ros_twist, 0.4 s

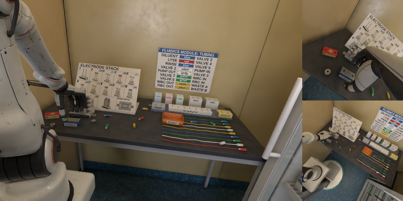R 478 144 73, 5 1 -100, 100 7 5, 75, tips 21 18 177, 30 115 178, 6 115 178, -18 122 173, -39 124 155. Base. Camera -233 -302 500, 92 4 -39, 8 -99 9

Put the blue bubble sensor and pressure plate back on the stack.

twist: {linear: {x: 0.002, y: -0.002, z: -0.078}, angular: {x: 0.00, y: 0.00, z: 0.02}}
gripper: {position: 0.076}
thumb: {thumb_x: 0.000, thumb_y: 0.000, thumb_z: 0.000}
index: {index_x: 0.000, index_y: 0.000, index_z: 0.000}
middle: {middle_x: 0.000, middle_y: 0.000, middle_z: 0.000}
ring: {ring_x: 0.000, ring_y: -0.012, ring_z: 0.000}
little: {little_x: 0.000, little_y: -0.011, little_z: 0.001}
cmd_vel: {linear: {x: 0.000, y: 0.000}, angular: {z: 0.000}}
